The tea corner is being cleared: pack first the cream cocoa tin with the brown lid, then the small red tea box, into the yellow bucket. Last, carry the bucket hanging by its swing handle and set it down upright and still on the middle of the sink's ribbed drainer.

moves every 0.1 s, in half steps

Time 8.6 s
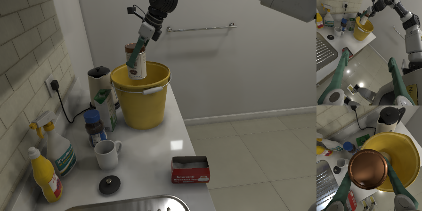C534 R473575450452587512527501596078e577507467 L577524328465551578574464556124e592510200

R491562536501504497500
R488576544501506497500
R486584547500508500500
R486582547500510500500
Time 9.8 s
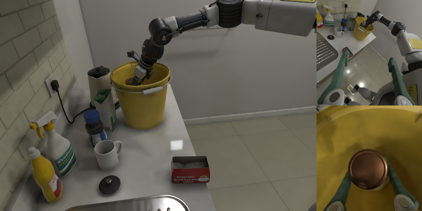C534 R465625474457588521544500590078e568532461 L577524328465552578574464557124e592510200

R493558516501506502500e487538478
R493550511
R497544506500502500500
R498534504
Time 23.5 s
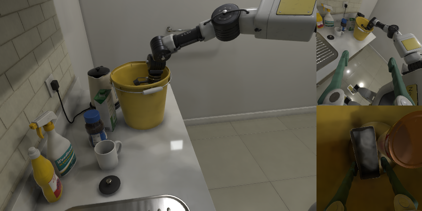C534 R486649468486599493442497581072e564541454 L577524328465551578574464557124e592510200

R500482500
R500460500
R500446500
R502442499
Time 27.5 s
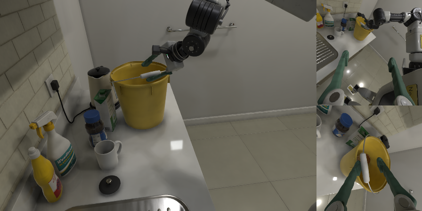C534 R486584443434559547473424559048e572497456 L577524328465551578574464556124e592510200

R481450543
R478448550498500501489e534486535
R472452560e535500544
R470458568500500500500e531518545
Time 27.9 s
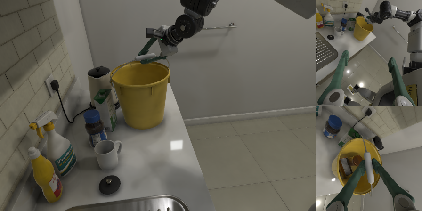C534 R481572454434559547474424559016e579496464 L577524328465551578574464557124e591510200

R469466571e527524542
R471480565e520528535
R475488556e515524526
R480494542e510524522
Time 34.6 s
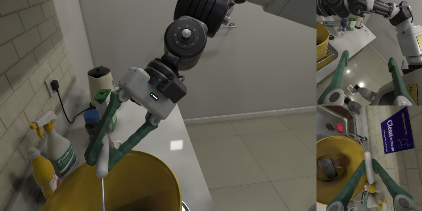C534 R471566310439558447437423489012e555504415 L577524328465552578574464557124e592510200

R501508502
hold
hold
R500500504
R499500503502502499510
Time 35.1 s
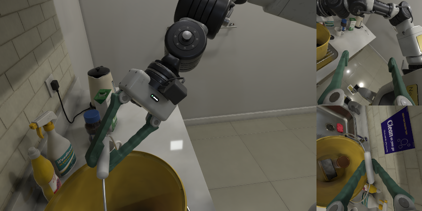C534 R471566310439558447437423489011e555505415 L577524328465551578574464556124e592510200

R499500503502500499508
R501500502500500500500
hold
R504496502
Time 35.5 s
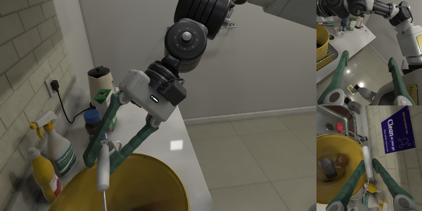C534 R471567310438559447437423489020e555505415 L577524328465551578574464557124e592510200

R519496505
R538498506
R554500506
R567506503500500500512
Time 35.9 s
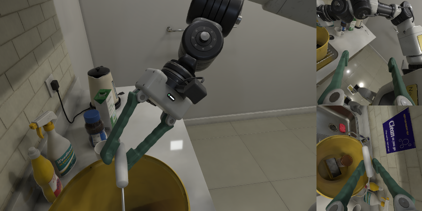C534 R480567311438558447437423489020e556503419 L577524328465551578574464556124e592510200

R575516502
R580528507502500499521
R577546509e500508521
R569556511499498498509e499514519
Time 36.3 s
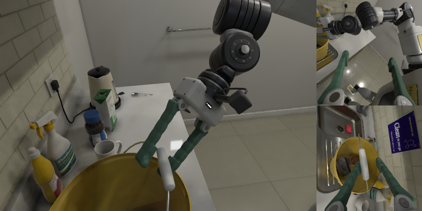C534 R495573312438558448437423489043e557503424 L577524328465551578574464556124e592510200

R556560509499498498500
R544556509500500500506
R541552506
R542546508502500499507
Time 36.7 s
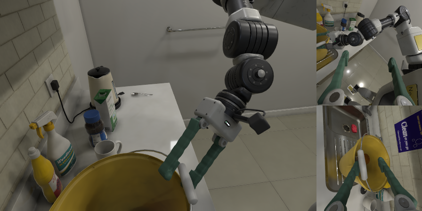C534 R507586314438558447437423489058e556509426 L577524328465552578574464556124e592510200

R548530511
R560520520501500497511
R568498534
R573470546500500500510e519460533
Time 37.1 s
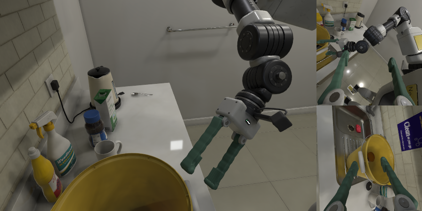C534 R520588320438558447437423489074e556510429 L577524328465551578574464556124e592510200

R577462553e523448535
R574462552502500499506e524450530
R558470540502500499500e521456520
R537476527e518462511
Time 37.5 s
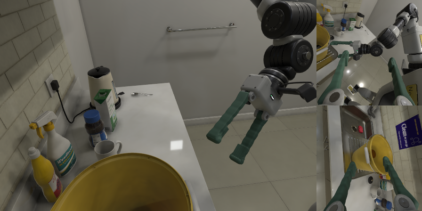C534 R533581329438558447437423489085e561500436 L577524328465551578574464556124e592510200

R518490515e509478504
Re503488498
hold
hold
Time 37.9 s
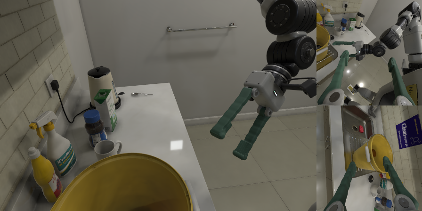C534 R535579331438559447437423489085e563497436 L577524328465552578574464557124e592510200

hold
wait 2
R500502500
hold
hold
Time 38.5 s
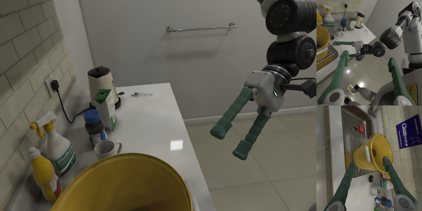C534 R535580331438559447437423489085e562497436 L577524328465552578574464557124e592510200

hold
hold
hold
hold
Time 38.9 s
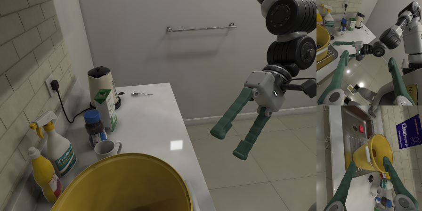C534 R535580331438559447437423489085e562497436 L577524328465552578574464557124e592510200

hold
hold
hold
hold
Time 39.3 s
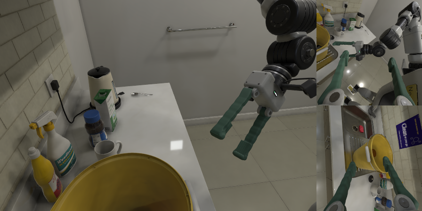C534 R535580331438559447437423489085e562497436 L577524328465552578574464557124e592510200

done
